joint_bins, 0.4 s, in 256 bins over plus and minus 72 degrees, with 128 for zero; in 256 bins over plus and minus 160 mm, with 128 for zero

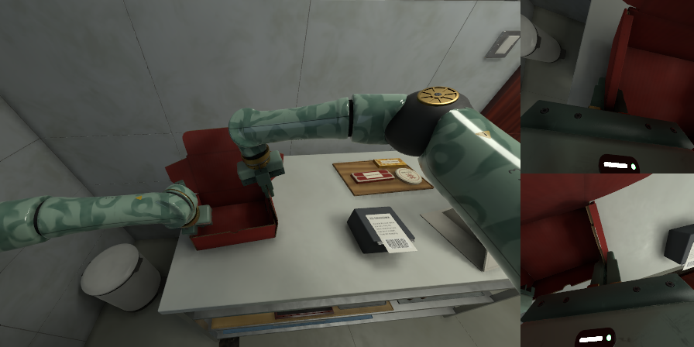R joints 112 8 -108 80 134 -109 100, 519 -59 939, 0 -26 -97, 8 -96 26, 2. L joints 87 40 -101 113 76 -88 111, 508 165 821, 38 3 -92, 7 -100 -1, 10. Torso joints 272. Base. Head -4 41. Camera 175 -7 1315, 75 -6 -66, -8 -100 0

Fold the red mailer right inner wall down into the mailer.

128 128 128 128 128 128 127 45 128 128 128 128 128 128 128 18 128 128 128 128 128 128
